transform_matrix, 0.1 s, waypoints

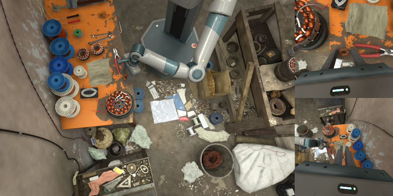R 571 -287 1190, 51 20 -83, 34 -94 -2, 10. L 621 -48 738, 36 -19 -91, -47 -88 0, 56. Camera 892 283 1897, -19 -12 -97, -52 85 0
right matrix: 0.786 0.343 0.515 0.571 0.276 -0.939 0.203 -0.287 0.553 -0.017 -0.833 1.190; gripper: 0.010
left matrix: 0.806 -0.473 0.357 0.621 -0.431 -0.881 -0.193 -0.048 0.406 0.001 -0.914 0.738; gripper: 0.056

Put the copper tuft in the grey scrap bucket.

right matrix: 0.786 0.342 0.515 0.572 0.276 -0.939 0.203 -0.287 0.553 -0.017 -0.833 1.190
left matrix: 0.809 -0.462 0.362 0.622 -0.422 -0.887 -0.188 -0.048 0.408 -0.001 -0.913 0.739; gripper: 0.016
